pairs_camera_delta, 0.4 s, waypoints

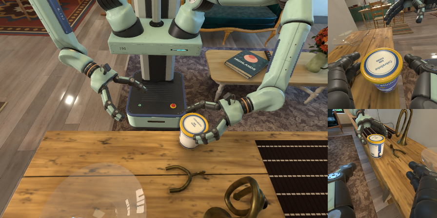R -129 -29 646, 77 63 13, -47 69 -55, 140, tips 0 -82 177, 15 81 178, -15 80 178. L 119 55 626, -91 35 20, -13 -71 69, 119, tips 0 71 177, 15 -70 178, -15 -70 178. Camera 653, 2 -62 -79

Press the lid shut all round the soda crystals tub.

R: position x=+0 y=+0 z=+0 thumb thumb_x=+0 thumb_y=+0 thumb_z=+0 middle middle_x=+0 middle_y=+0 middle_z=+0 | L: position x=+1 y=-11 z=-14 grip=-1 thumb thumb_x=+0 thumb_y=+1 thumb_z=+0 index index_x=+0 index_y=-1 index_z=-1 middle middle_x=+0 middle_y=+0 middle_z=+0
